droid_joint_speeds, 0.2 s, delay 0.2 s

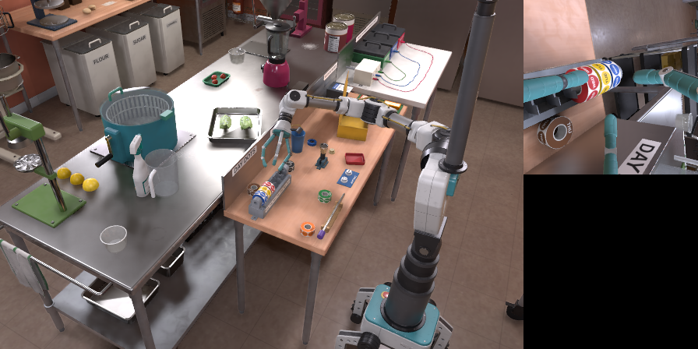R joints 86 33 -70 69 129 -79 -23, 678 -12 176, -18 81 -56, 61 54 58, 58, tips 0 -35 199, 30 18 199, -31 18 199. Torso joints 277. Base. Camera -4 1309 1318, 38 -68 -63, -87 -49 1

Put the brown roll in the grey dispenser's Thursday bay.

[0.16, -0.14, -0.07, -0.15, -0.31, -0.31, -0.46, 0.74, 0.000, 0.018, -0.001, -0.011, -0.006, 0.000, 0.011, -0.006, 0.000, 0.000, 0.000, 0.000, 0.00]
